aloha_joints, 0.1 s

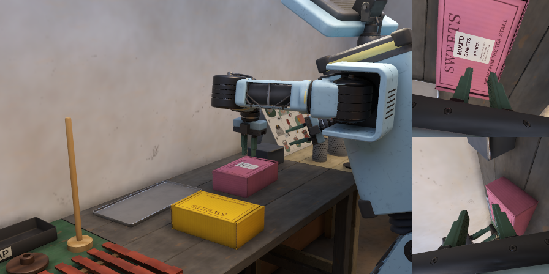R joints 2 34 -1 140 35 -42 101, 426 -223 154, 83 45 -33, -37 1 -93, 40. L joints 111 11 -100 88 90 -79 -13, 483 -1 137, 3 0 -100, -100 1 -3, 26. Torso joints 459. Base. Camera -307 1321 572, 58 -78 -24, -81 -59 -2
[1.939, 0.196, -1.751, 1.541, 1.562, -1.386, -0.229, 0.24, 0.032, 0.597, -0.017, 2.437, 0.607, -0.738, 1.756, 0.36, 0.459, 0.000, 0.000, 0.000]

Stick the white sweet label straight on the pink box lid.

[2.003, 0.321, -1.723, 1.637, 1.607, -1.429, -0.266, 0.54, 0.033, 0.597, -0.016, 2.438, 0.607, -0.739, 1.756, 0.36, 0.458, 0.000, 0.000, 0.000]
